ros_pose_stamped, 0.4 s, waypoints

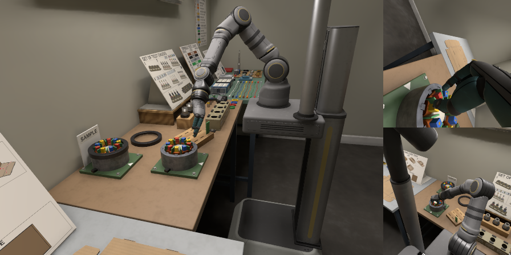R 316 389 938, 22 21 -95, -28 95 15, 11, tips 13 22 105, 13 56 105, 6 36 57. Base. Camera 76 1114 1274, 30 -87 -38, -95 -31 -5
pose: {position: {x: 0.3157, y: 0.3885, z: 0.9378}, orientation: {x: -0.133, y: 0.979, z: 0.092, w: 0.124}}
gripper: {position: 0.0112}
thumb: {thumb_x: 0.0129, thumb_y: 0.0223, thumb_z: 0.1048}
index: {index_x: 0.0130, index_y: 0.0562, index_z: 0.1055}
middle: {middle_x: 0.0058, middle_y: 0.0359, middle_z: 0.0569}
base: {forward: 0.0000, left: 0.0000, turn_left: 0.000}

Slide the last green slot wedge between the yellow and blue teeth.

pose: {position: {x: 0.3199, y: 0.3107, z: 0.9520}, orientation: {x: -0.362, y: 0.931, z: 0.025, w: -0.032}}
gripper: {position: 0.0131}
thumb: {thumb_x: 0.0128, thumb_y: 0.0210, thumb_z: 0.1047}
index: {index_x: 0.0129, index_y: 0.0575, index_z: 0.1055}
middle: {middle_x: 0.0053, middle_y: 0.0360, middle_z: 0.0596}
base: {forward: 0.0000, left: -0.0001, turn_left: 0.000}
